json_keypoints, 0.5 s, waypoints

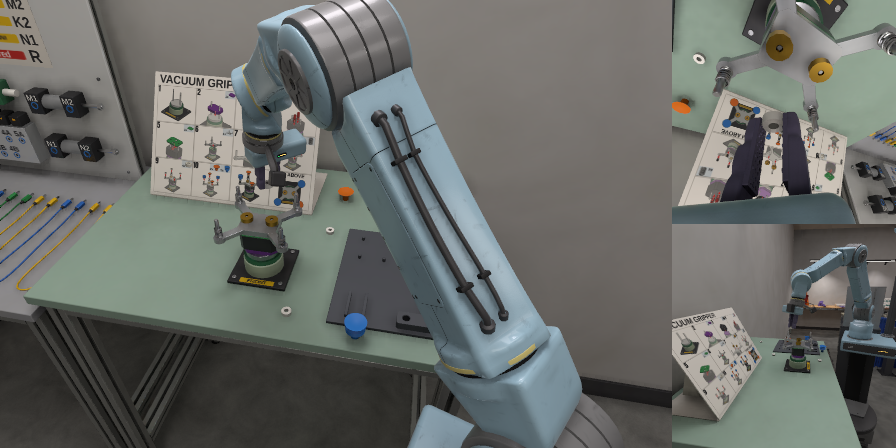R 584 -295 197, 15 -8 -98, 48 88 0, 17. Base. Camera 149 261 651, 35 -70 -62, -89 -46 2
{"arm": {"points": [565.9, -284.5, 315.3, 575.3, -310.7, 197.2, 592.9, -278.7, 197.1]}, "base": [0.0, 0.0, 0.000]}

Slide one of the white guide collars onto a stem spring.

{"arm": {"points": [639.0, -282.8, 299.4, 650.8, -305.8, 181.3, 664.9, -280.1, 181.4]}}
